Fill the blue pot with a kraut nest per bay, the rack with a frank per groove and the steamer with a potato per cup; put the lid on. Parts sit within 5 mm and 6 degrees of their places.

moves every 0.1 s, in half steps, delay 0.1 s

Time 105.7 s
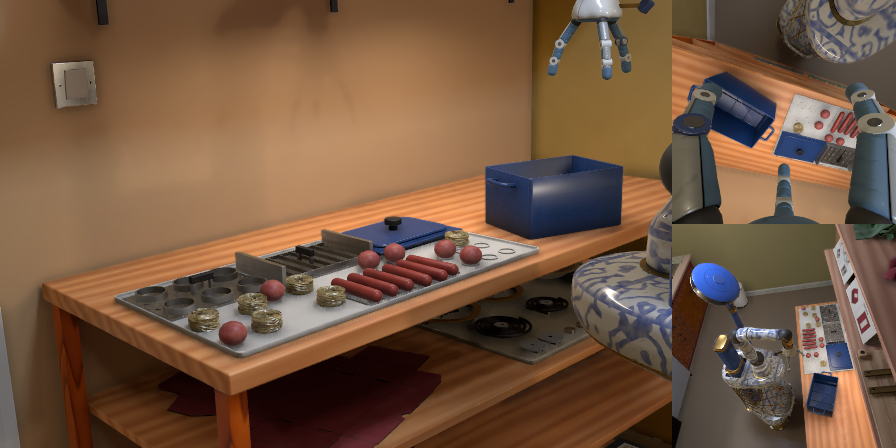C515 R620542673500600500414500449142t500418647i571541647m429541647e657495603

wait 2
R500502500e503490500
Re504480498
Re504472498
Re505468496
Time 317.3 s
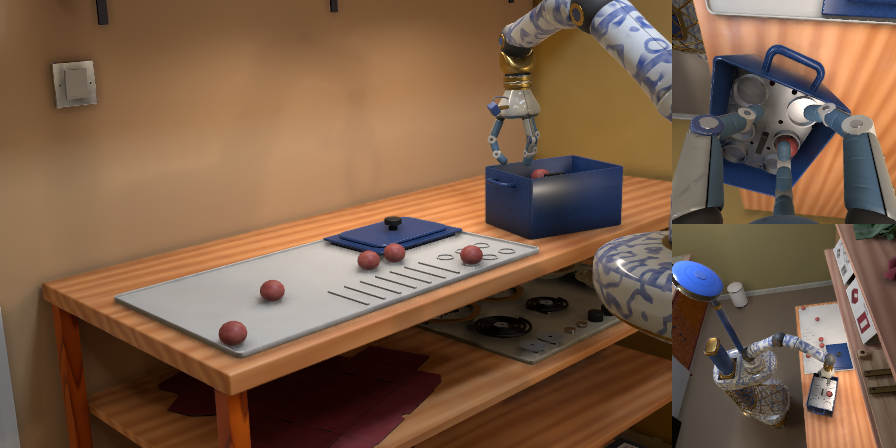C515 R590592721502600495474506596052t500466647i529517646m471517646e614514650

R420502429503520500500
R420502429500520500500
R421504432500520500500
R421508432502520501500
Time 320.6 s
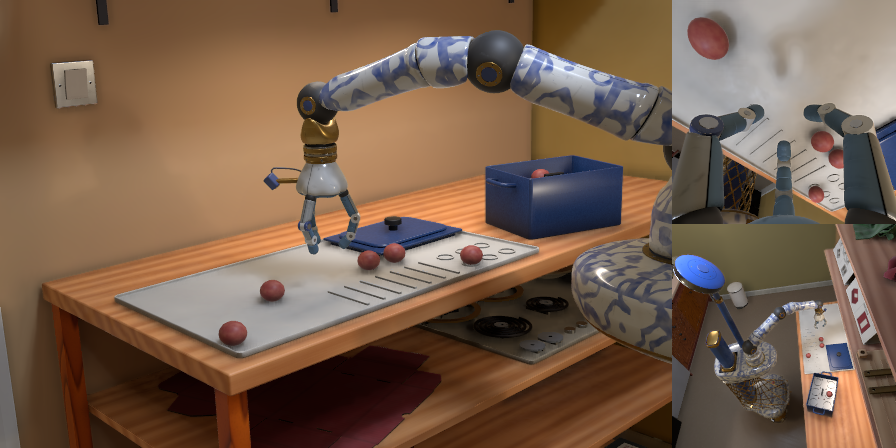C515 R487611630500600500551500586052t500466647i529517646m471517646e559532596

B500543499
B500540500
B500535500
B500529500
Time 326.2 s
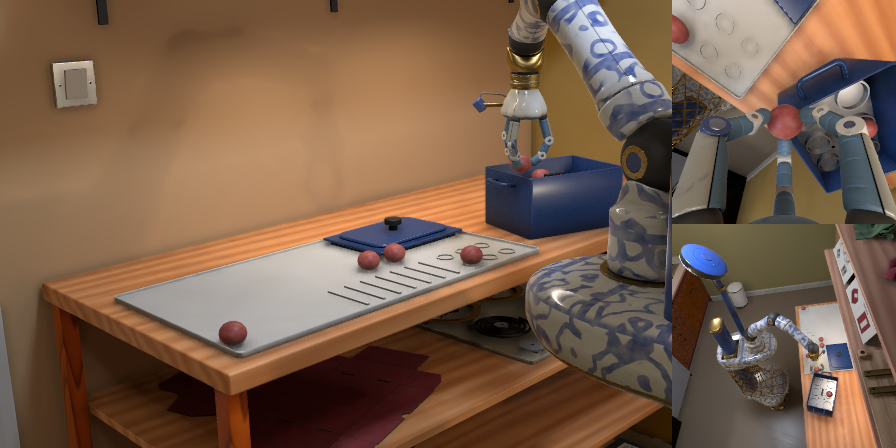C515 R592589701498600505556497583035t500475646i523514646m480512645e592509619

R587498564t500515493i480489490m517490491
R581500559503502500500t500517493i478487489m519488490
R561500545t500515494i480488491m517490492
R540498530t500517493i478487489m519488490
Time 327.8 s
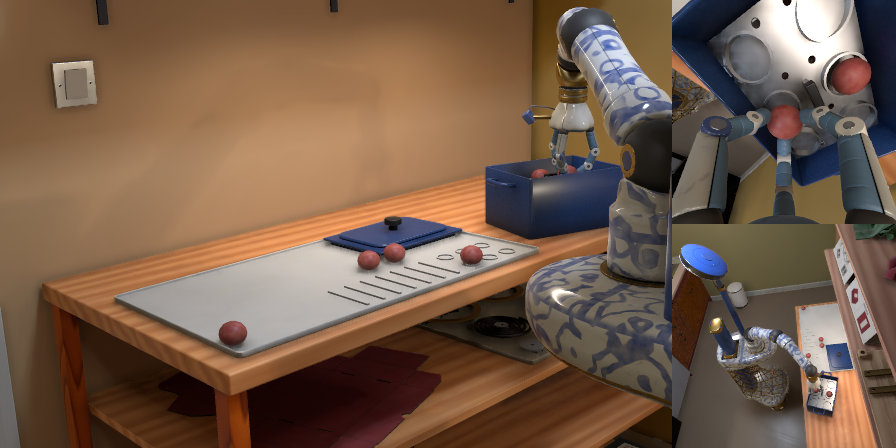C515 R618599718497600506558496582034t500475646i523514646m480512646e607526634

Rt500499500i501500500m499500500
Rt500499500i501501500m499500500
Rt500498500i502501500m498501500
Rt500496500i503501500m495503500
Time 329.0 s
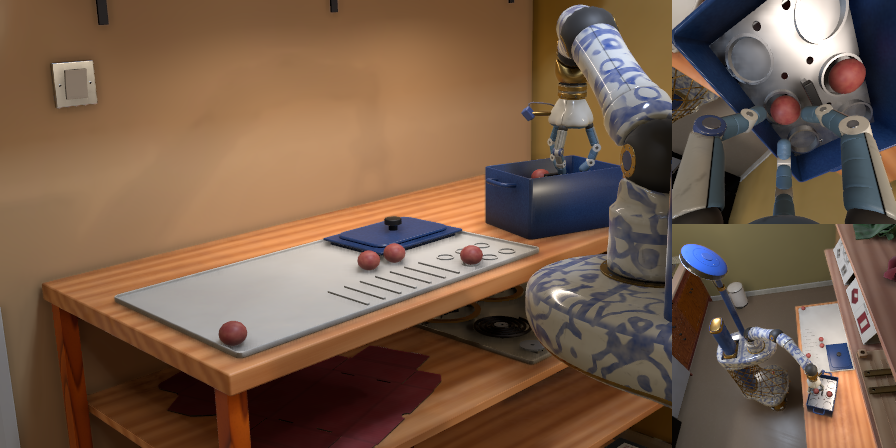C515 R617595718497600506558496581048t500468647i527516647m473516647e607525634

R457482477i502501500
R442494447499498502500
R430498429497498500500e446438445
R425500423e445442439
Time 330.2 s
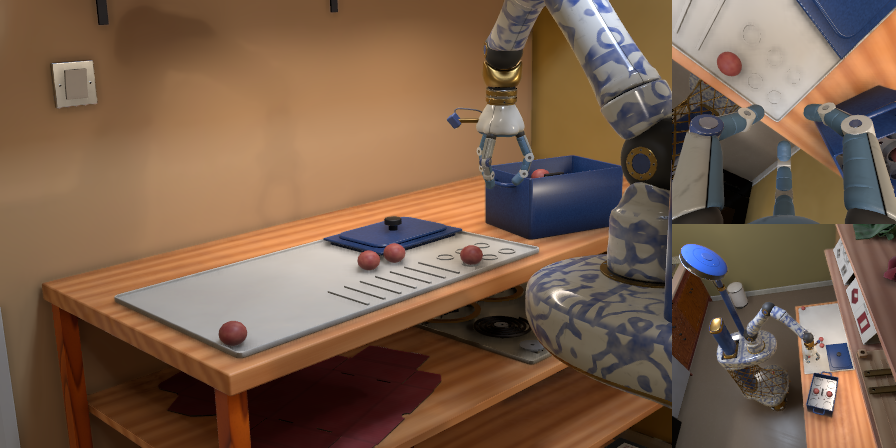C515 R572594675497600504556499583052t500466646i530517647m470517647e585498602

R423510422496498502500
R421510421
R421510421
R421512421497498500500
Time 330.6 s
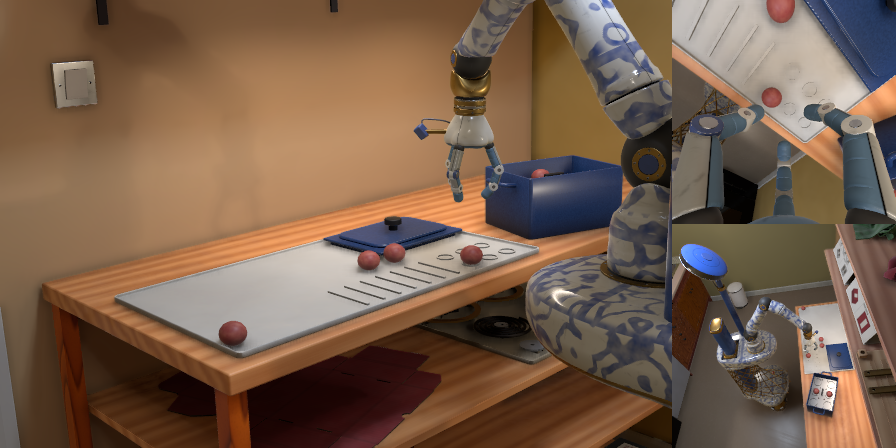C515 R554597658496600502555500584052t500466646i530517647m470517647e582494592

R423512422
R424512424497500500500
R422510423497498500500
R423510422497498500500
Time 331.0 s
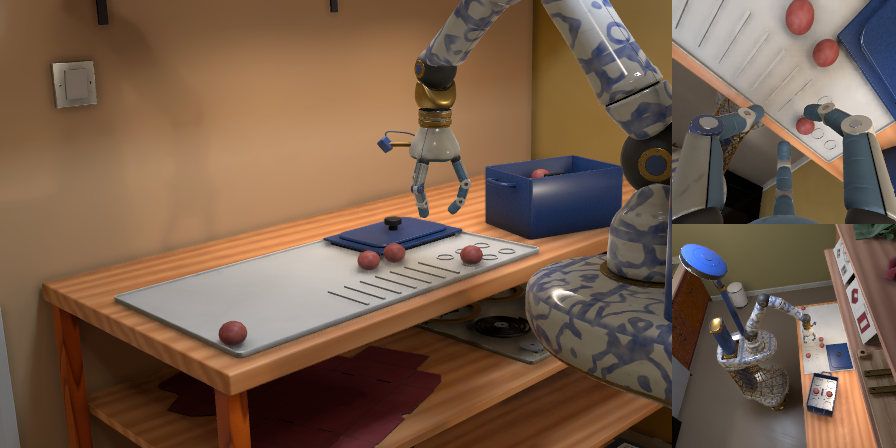C515 R537599641497600501554501584052t500466646i530517647m470517647e577493584

R421512421
R421512421496498502500
R420510422
R421510421
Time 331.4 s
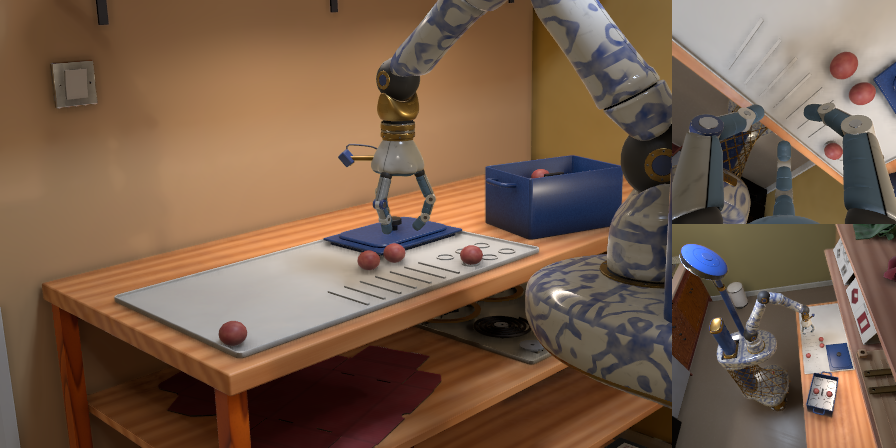C515 R520602623496600499553503585052t500466646i530517647m470517647e572495577

R423512422
R423512422499498502500
R421512421496498502500
R423512422
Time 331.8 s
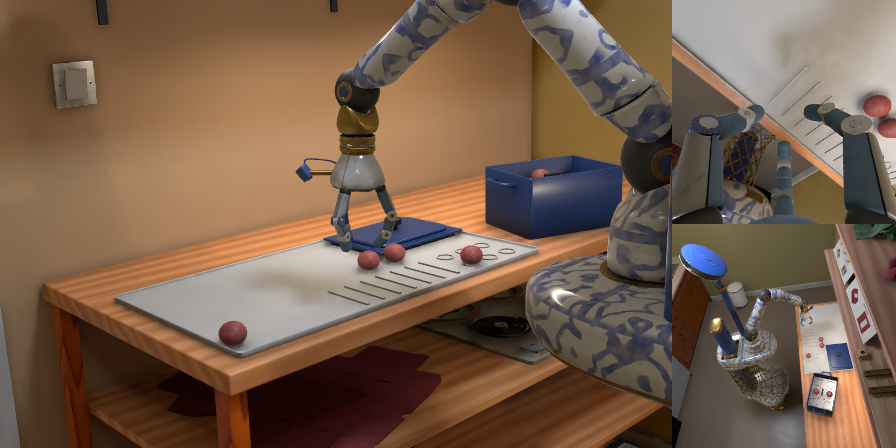C515 R504604607496600498553503585053t500466646i530517647m470517647e564499571

R421512421499498502500
R423512422499498502500e459536464
R423512422
R423510422498498503500
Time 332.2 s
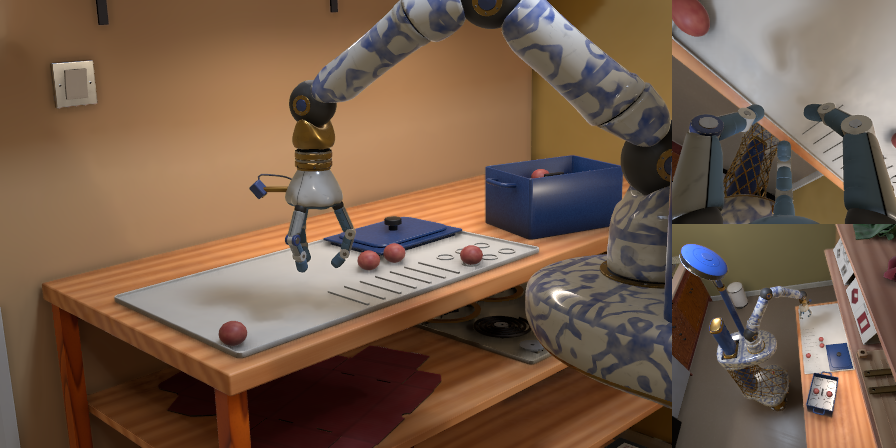C515 R487607590496600497552505585053t500466646i530517647m470517647e555506564

R421510421496498502500
R422512423
R424512424
R431510427498498503500
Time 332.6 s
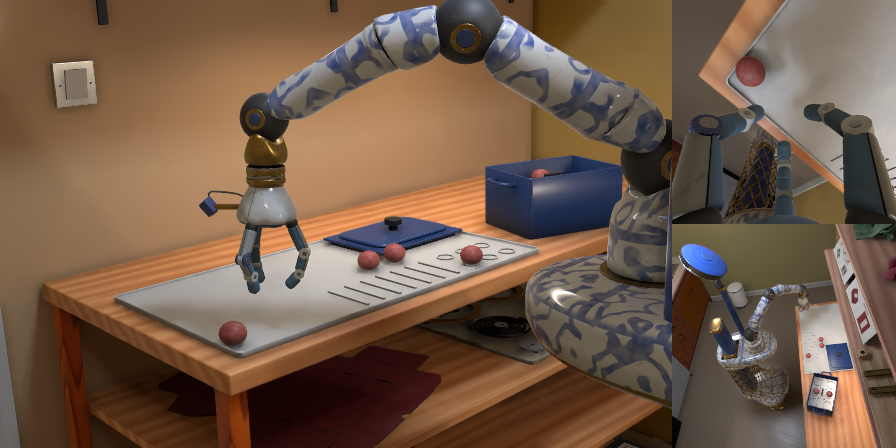C515 R468610570497600495551506586053t500466646i530517647m470517647e545517558

R447508443
R464506465
R481504485
hold
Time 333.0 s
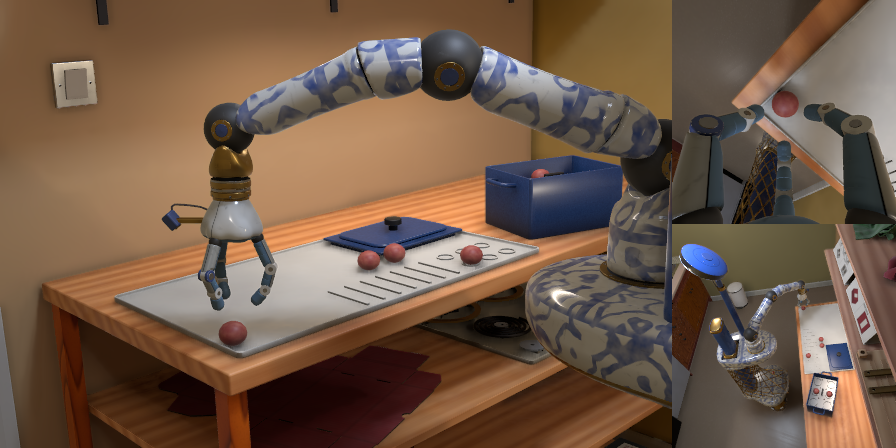C515 R458611560496600494550507586053t500466646i530517647m470517647e539529554

R500498500
hold
R502500501
R502514501
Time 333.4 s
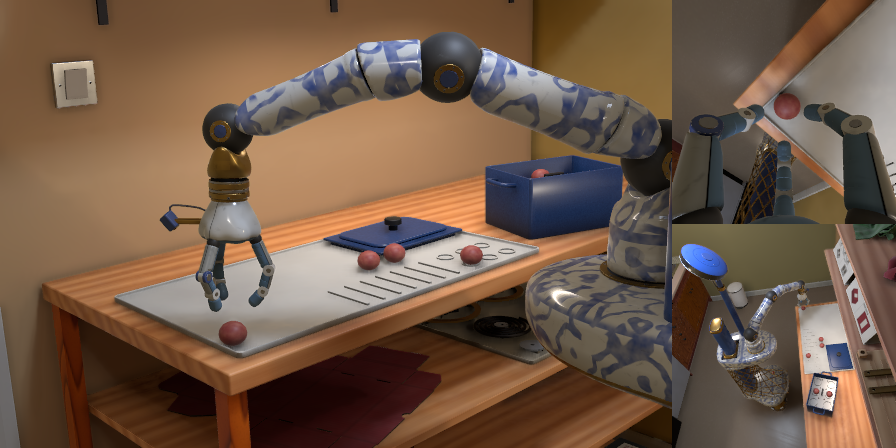C515 R457611559495600494550508586053t500466646i530517647m470517647e538530554

R502528501
R502544501
R503552502t500502500i497498500m503498500
R502544501t500505500i495497500m505497500
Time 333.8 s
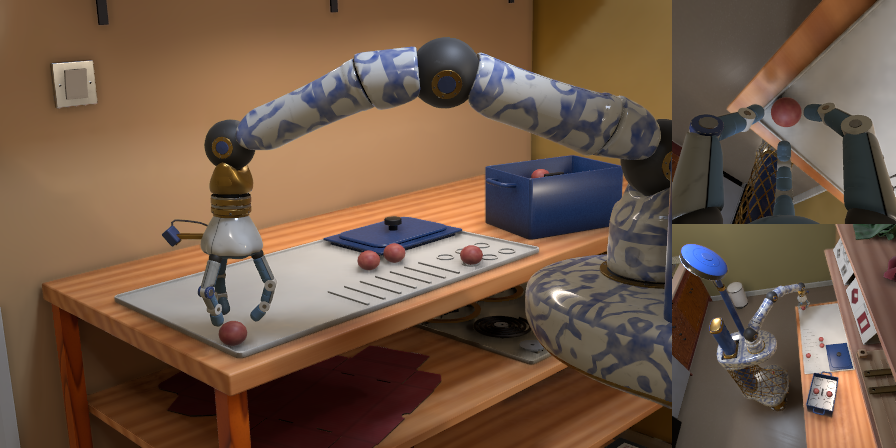C515 R457619560495600494550508586052t500466646i530517647m471517647e537532554

R500526500
R502514501t500505500i495497500m505497500
Rt500505500i495497500m505497500
R500500500t500499500i499500500m505497500
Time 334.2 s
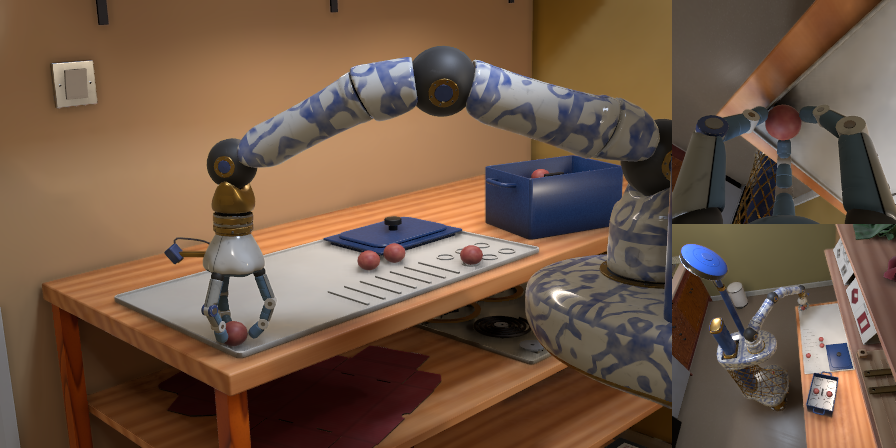C515 R457624560495600494550508586041t500471647i525514647m476514647e536535554

Rt500501500i498499500m501499500
Rt500509497i488493495m510494495
Rt500516494i480488491m518490491
R500496500t500517494i480488490m519489490
R503480502t500516494
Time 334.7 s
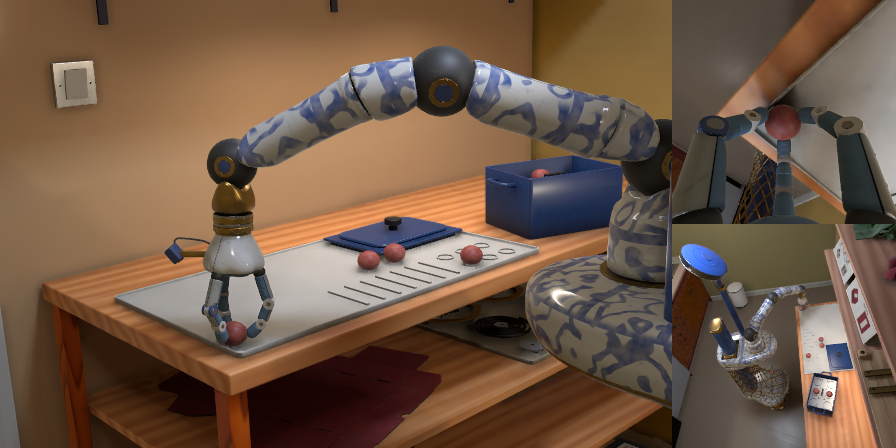C515 R457624560495600494550508586037t500472647i523513647m478513647e536535554

R509462509
R527454531
R547454555497498500500
R563466571t500516493i480487489m519488490
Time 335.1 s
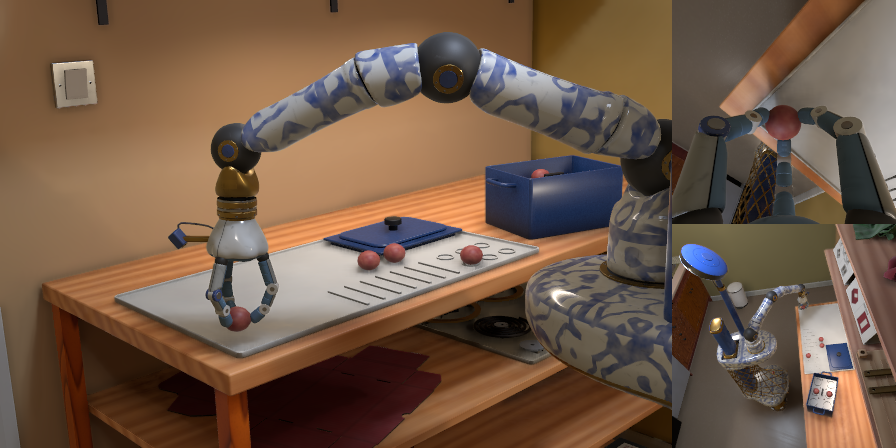C515 R460617563495600494550508586036t500473646i522513647m479513646e539528555

R571476577t500518492i478486487m522487488
R574482579498500499500t500520491i475484486m524486486
R573482580497498500500t500521491i474484485m525485485
R575482582t500511496i487493493m513492493
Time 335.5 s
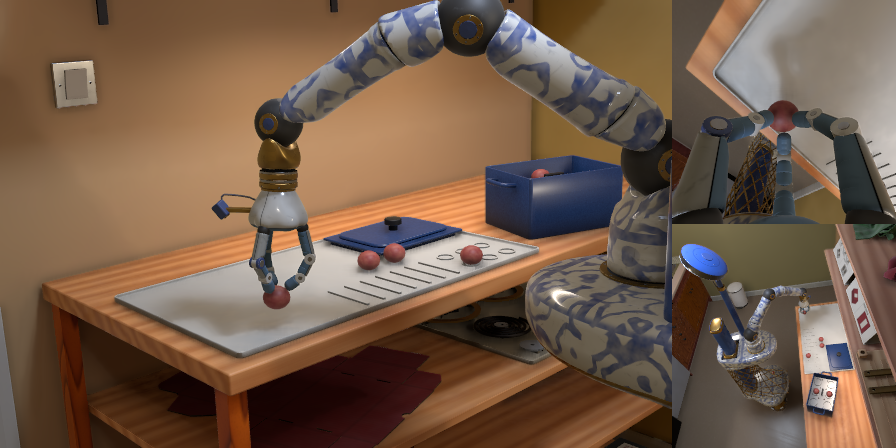C515 R475612579494599492550510586006t500486641i509504640m492505640e548514562

R574484579498500499500i489496495
R558486563498500499500t500491507i508507509m492507509
R527492531t500495506i507506508m493506508
Rt500502504i504505506m495504506
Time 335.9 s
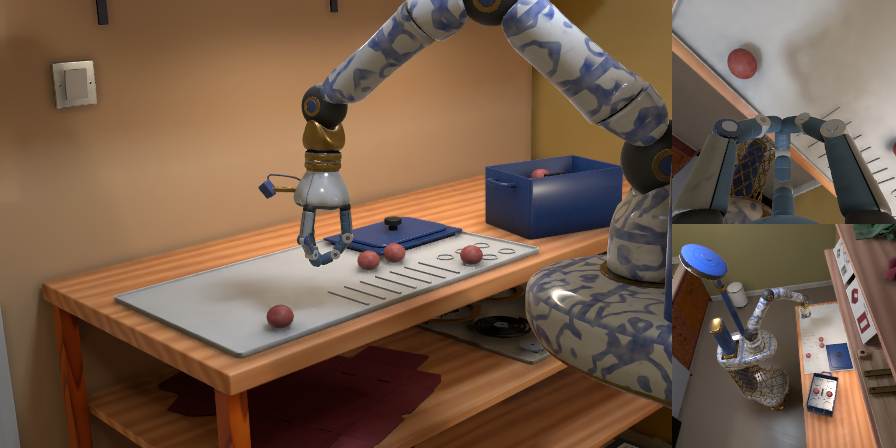C515 R490608595493599490548512587001t500489642i507502641m494502641e557505570

R498502499t500509501i499500502m501500502
Rt500509500i496498500m504498500
Rt500506500i495498500m504497500
Ri495498500m504497500
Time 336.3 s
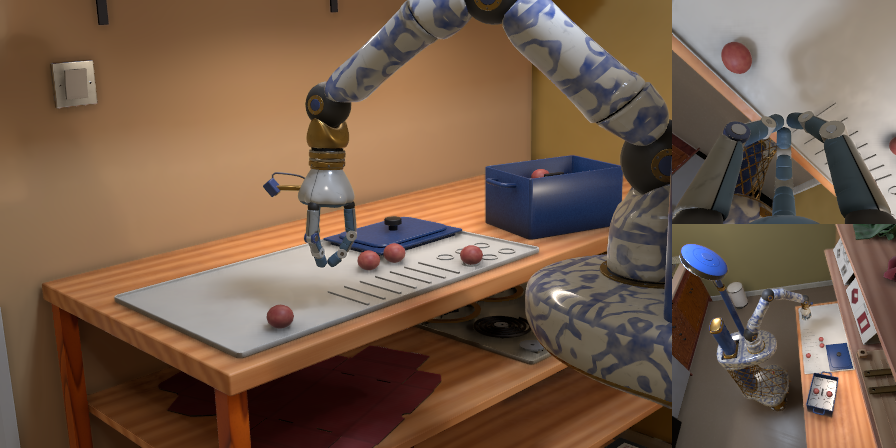C515 R491608596493599490548512587004t500493647i510506647m490506647e557505571

R498500496t500494500i502501500m498501500
R488502486500498500500t500488499i507504499m493504499
R475504470501496498500t500484499i512507499m488507499
R458506451503496500500t500482500i515509500m485509500
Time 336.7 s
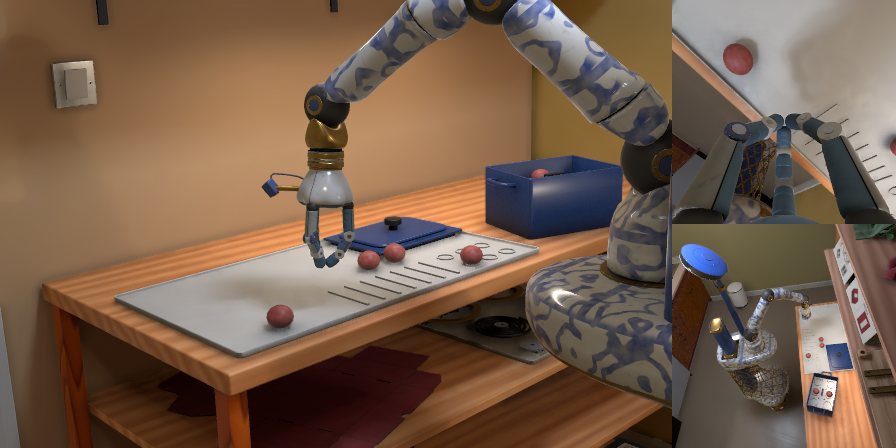C515 R489608595493599490548512587007t500488647i510506647m490506647e556505570

R448508442503494500500t500483500i516509500m484509500
R446510438504494498500
R450508443503494500500
R464506458502496501500
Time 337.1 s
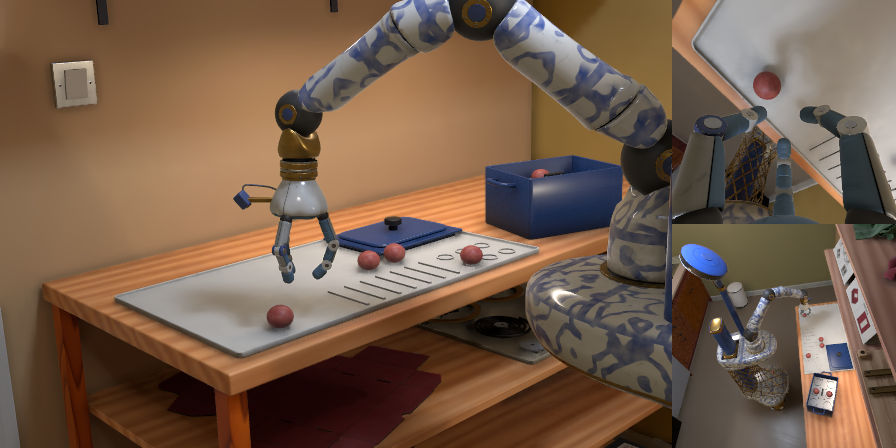C515 R479610583496600492545509589047t500468647i527516646m473515646e550511564

R478502475502498501500
R491502489
R498500496
hold
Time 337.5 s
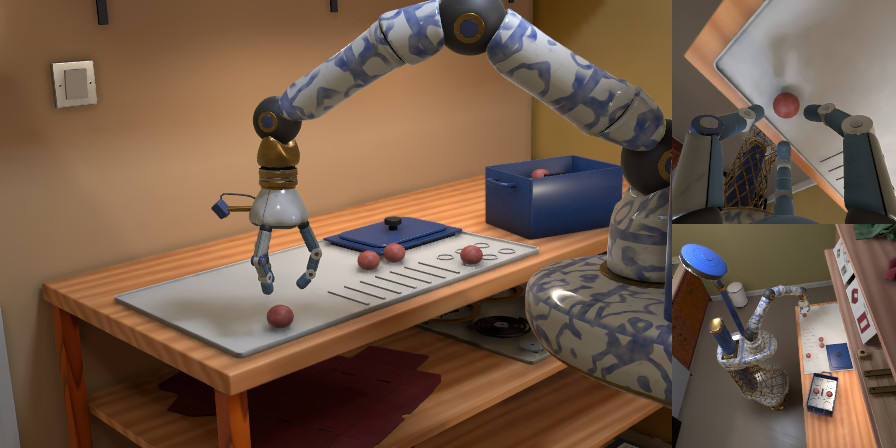C515 R473611576496600494543507590052t500466647i529517646m471517646e547515561

hold
R500514503
R500530503
R502544501
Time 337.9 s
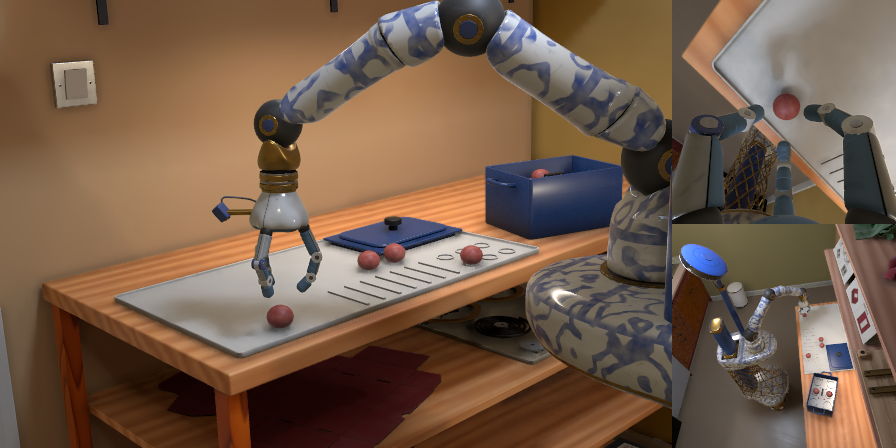C515 R474613577496600493543508590052t500466647i529517646m470517646e547515561

R502552501t500503500i498499500m502499500
R500544500t500505500i496498500m504498500
R500528500t500505500
R501512498t500505500i496498500m504498500
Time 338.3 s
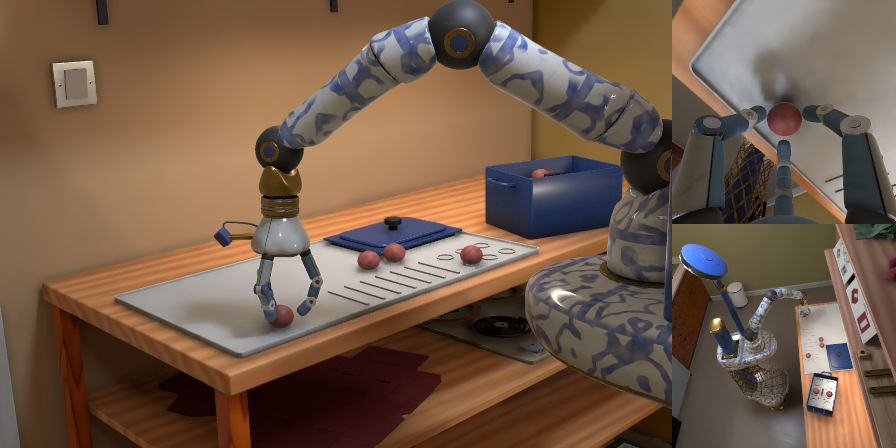C515 R473623577496600493543508590046t500470647i527516646m473516646e544519562

R503504500t500505500i496498500m504498500
Rt500505500i499499500m504498500
R500500500t500499500i501500500m504498500
Rm504498500
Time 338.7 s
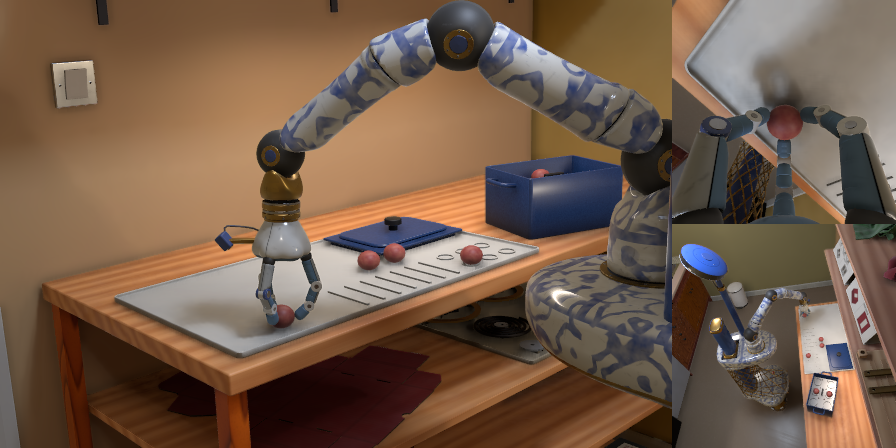C515 R474624576495600493543508590039t500474647i525515647m477514646e543520562

Rt500506498i494496498m504497498
Rt500515495i484490494m513492494
Rt500518493i479488491m517490491
R502496501i481488491
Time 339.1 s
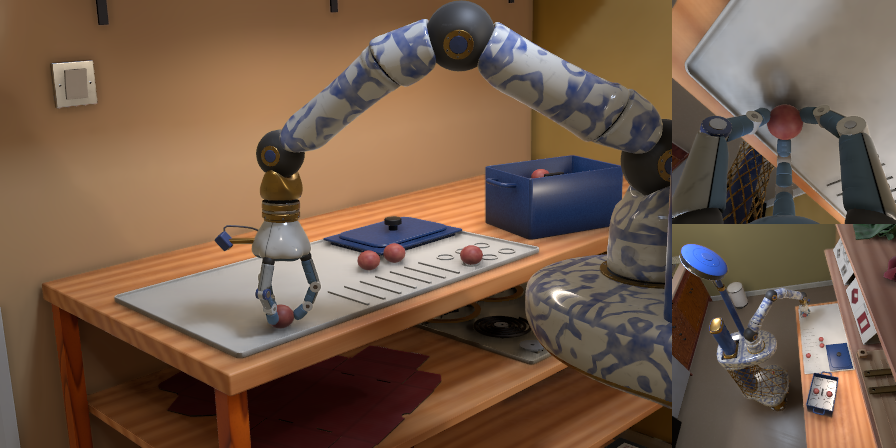C515 R474624576495600493543508590036t500475646i524515646m479512646e543520562

R502480504
R509464509t500516493i482488491m516490492
R525454530t500516493i482488491m517490491
R548452553497500500500
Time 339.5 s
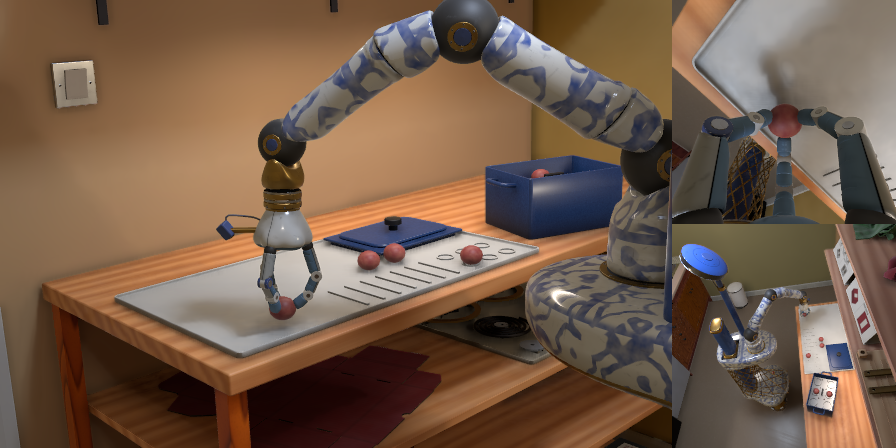C515 R475619578495600493543508590031t500477646i521513645m481511645e545517562

R564464569m517489491
R570474578497500500500t500517492i480487489m518488490
R573478580497500500500t500518492i479486488m520487489
R573480580497500500500t500520491i477485487m521486487
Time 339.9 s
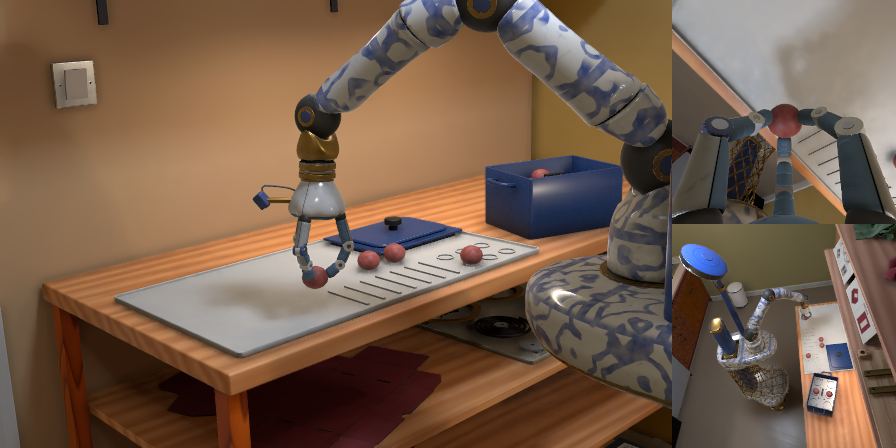C515 R489611594494599492543510590031t500477646i521513645m481511645e554507569

R573480580497500500500
R573480580
R574480579497500500500
R574480579
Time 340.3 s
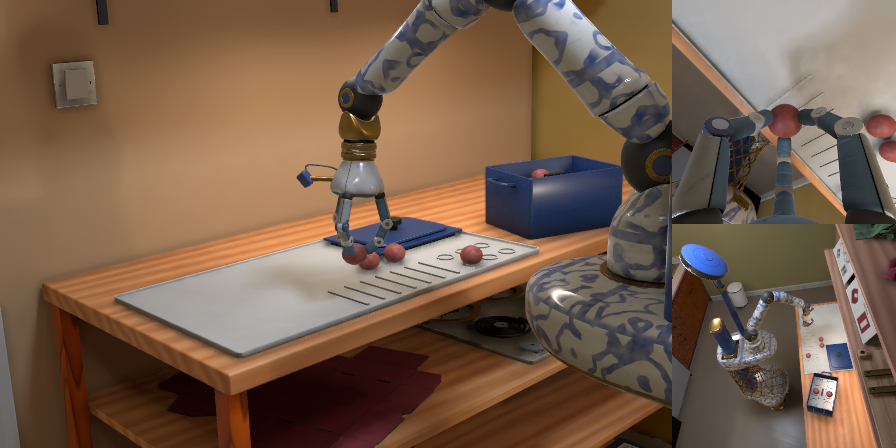C515 R505607611493599490542512590031t500477646i521513646m481511645e563501577

R573482580498502499500
R571482579497502500500
R573480580
R571480579497500500500
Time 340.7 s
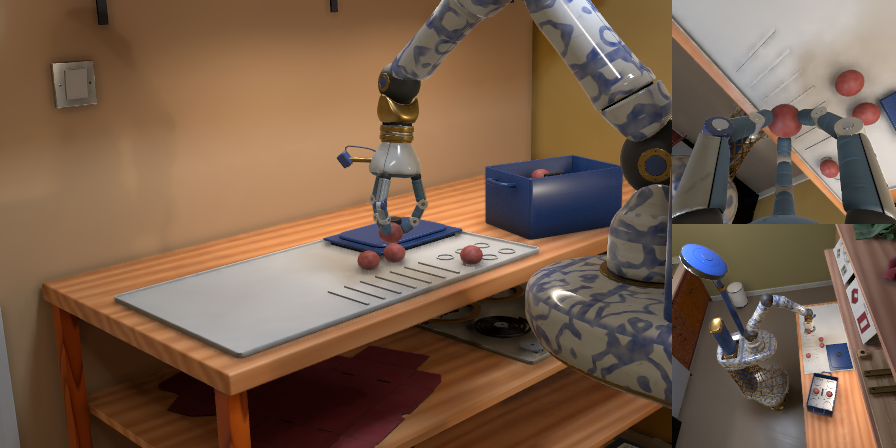C515 R519603627492599488543515589031t500477646i521513646m481511645e571497585

R571480579
R573480580497500500500
R573480580
R571482579t500519491i478484486
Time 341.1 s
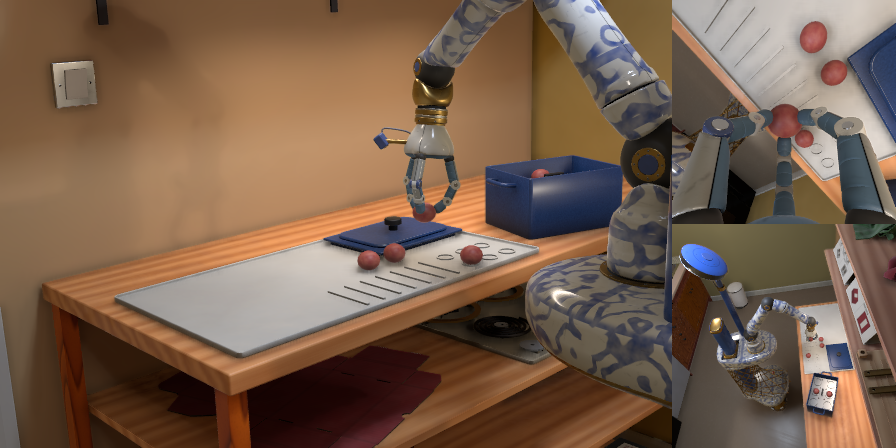C515 R538598647490598486543517589031t500477646i521513646m481511645e578497593

R571482579497500500500
R571482579
R571482579499502502500
R573480578499502502500
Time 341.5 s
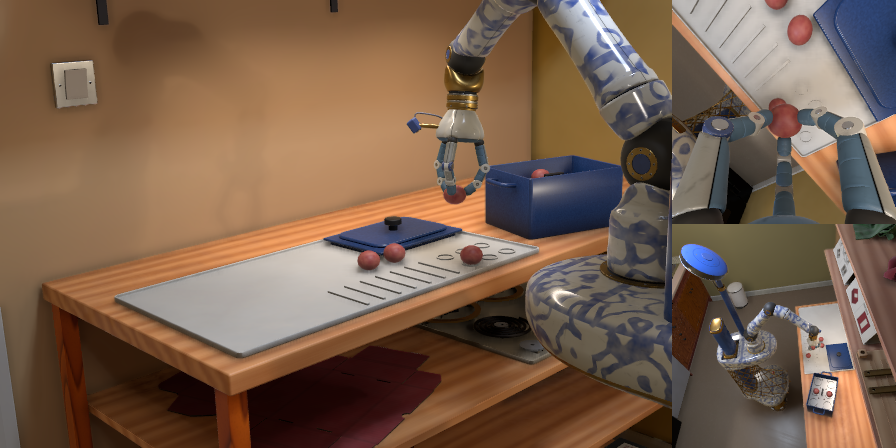C515 R553594664490598484543519588031t500477646i521513645m481511645e582500602

R573480578497500500500
R571484579497500500500
R568486577499500502500
R564488572499500502500
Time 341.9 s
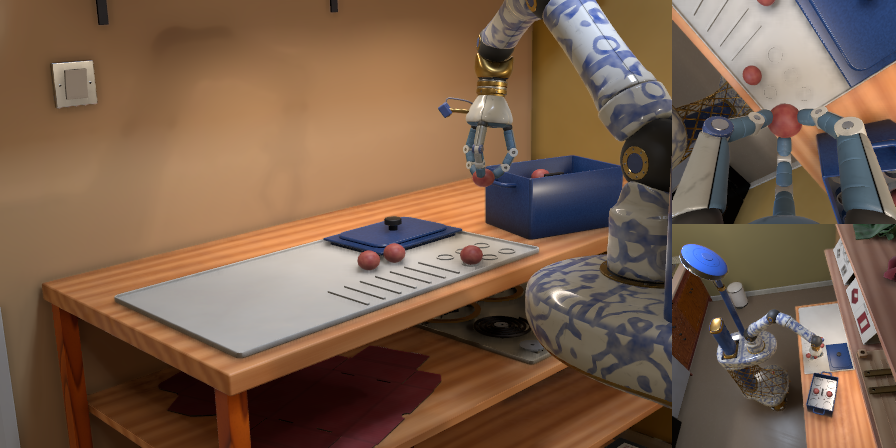C515 R570590682488598482543521588031t500477646i521513645m481511645e588506614

R550492554
R534496536500500500500
R516498516
R502500504500500500500
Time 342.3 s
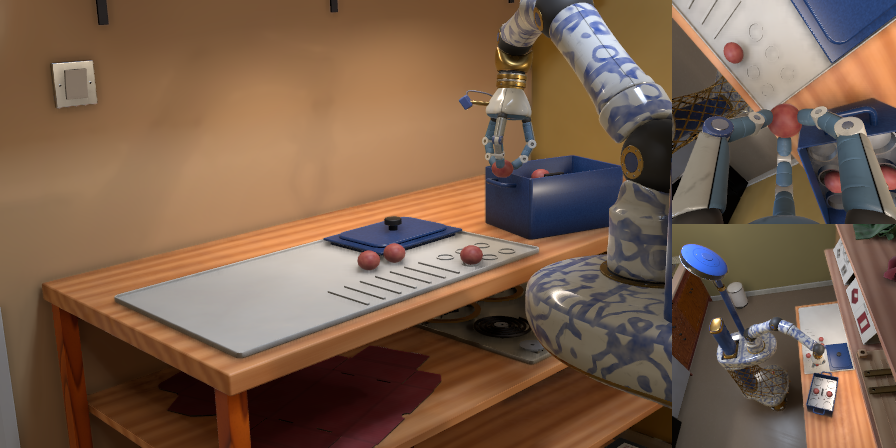C515 R579589692488597481543522588031t500477646i521513645m481511645e593514624

hold
hold
B500499500
B500493500
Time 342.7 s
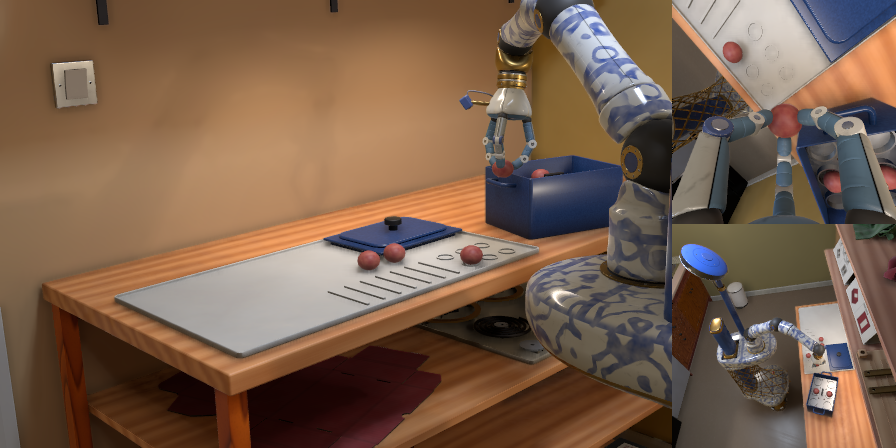C515 R579589692488597481543522588031t500477646i521513645m481511645e594515624

B500482500
R503500502 B500470500
B499461500
B499457500
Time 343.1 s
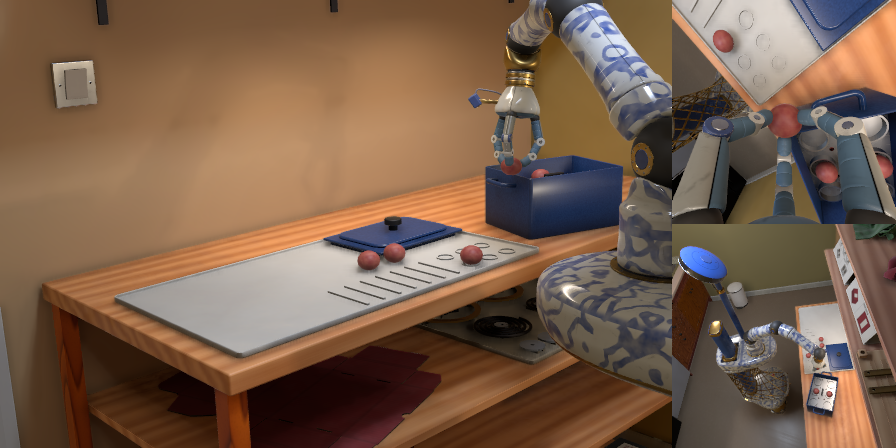C515 R584589697488597481543522588031t500477646i521513645m481511645e599515629

B500458501
B500462501
Ri478483486m521485487 B500470500
B500482500
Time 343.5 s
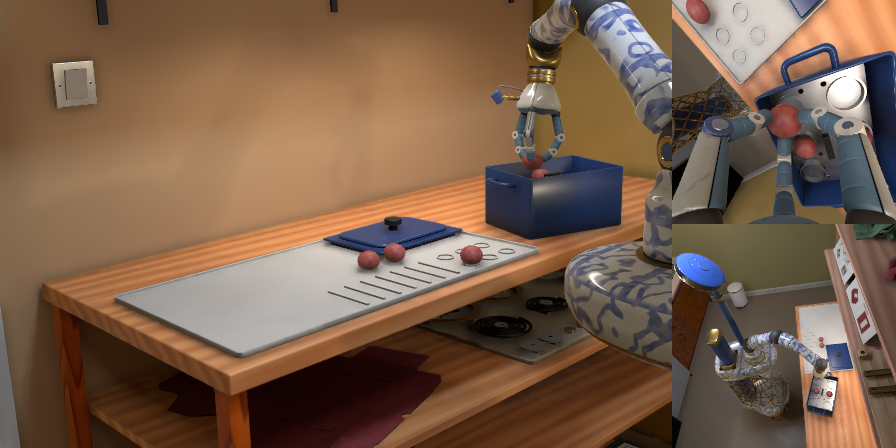C515 R598589710488597481543522588031t500477646i521513645m481511645e612515642

B500494500
hold
hold
hold
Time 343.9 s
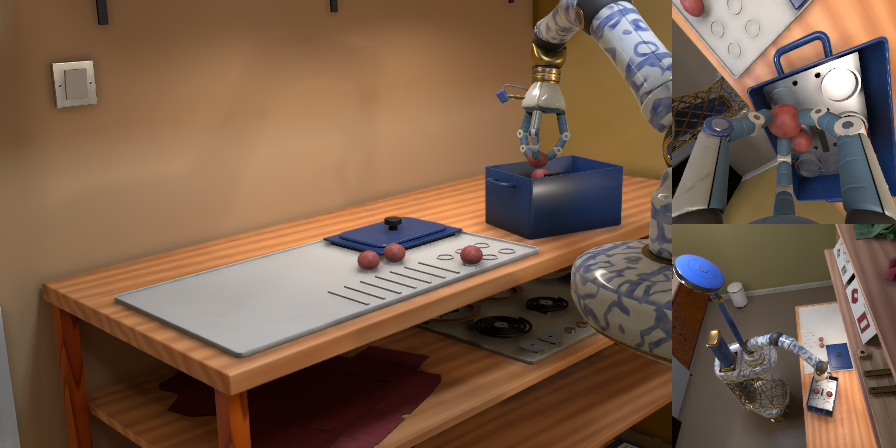C515 R601589713488597481543522588031t500477646i521513645m481511645e615515645

hold
hold
R501516496
R502534494
